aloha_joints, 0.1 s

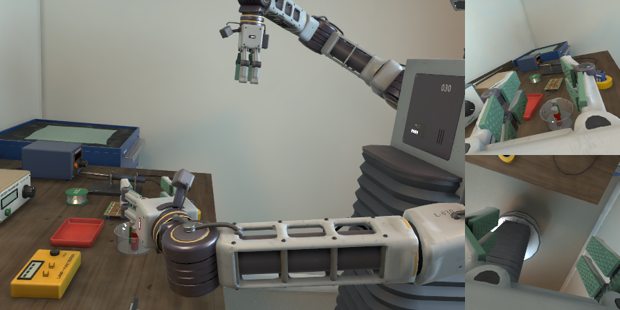R joints 124 40 -104 93 -64 97 -129, 561 -166 340, 0 0 -100, 0 -100 0, 112. L joints 58 43 -62 53 -16 62 -101, 770 245 146, 38 -93 2, -93 -38 1, 60. Torso joints 279. Camera 695 908 389, -11 -97 -23, -99 8 10
[1.019, 0.743, -1.077, 0.930, -0.272, 1.079, -1.759, 0.54, 2.159, 0.693, -1.810, 1.615, -1.121, 1.697, -2.244, 1.00, 0.279]

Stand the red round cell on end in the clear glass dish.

[1.025, 0.799, -1.064, 0.969, -0.269, 1.099, -1.727, 0.54, 2.158, 0.692, -1.811, 1.613, -1.122, 1.697, -2.245, 1.00, 0.279]
